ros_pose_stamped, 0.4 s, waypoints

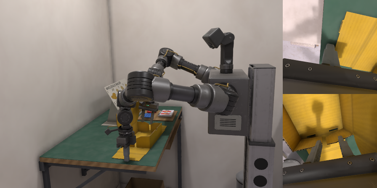R 496 -96 76, 15 -2 -99, 99 -7 15, 44. L 495 303 16, 1 1 -100, -7 -100 -1, 0. Base. Camera 97 1395 553, 27 -94 -20, -96 -27 -4
right_pose: {position: {x: 0.4960, y: -0.0960, z: 0.0761}, orientation: {x: 0.731, y: 0.678, z: 0.050, w: 0.058}}
right_gripper: {position: 0.0441}
left_pose: {position: {x: 0.4948, y: 0.3028, z: 0.0156}, orientation: {x: -0.999, y: 0.036, z: -0.003, w: 0.003}}
left_gripper: {position: 0.0000}
base: {forward: 0.0000, left: 0.0000, turn_left: 0.000}

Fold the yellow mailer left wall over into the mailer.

right_pose: {position: {x: 0.4970, y: -0.0963, z: 0.0620}, orientation: {x: 0.731, y: 0.680, z: 0.043, w: 0.048}}
right_gripper: {position: 0.0461}
left_pose: {position: {x: 0.4968, y: 0.2947, z: 0.0101}, orientation: {x: -0.999, y: 0.036, z: -0.004, w: 0.007}}
left_gripper: {position: 0.0001}
